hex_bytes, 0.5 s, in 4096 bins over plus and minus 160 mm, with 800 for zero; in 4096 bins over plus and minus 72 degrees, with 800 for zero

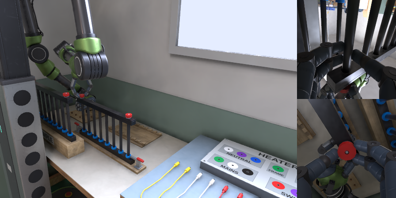R -338 368 1072, 0 100 -6, -90 -2 -44, 20, tips 0 -19 145, 12 20 146, -12 16 145. L -339 444 1074, 2 0 -100, 100 0 2, 7, tips 0 14 144, 12 -10 146, -12 -10 147. Base. Camera 619, 1 34 94, 100 -3 0

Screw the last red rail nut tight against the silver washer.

8137FE8027FB80A25FCF68007CF80680080080380081E801802804804800800800FFF80080F81680080E7F680080D7F4800800800
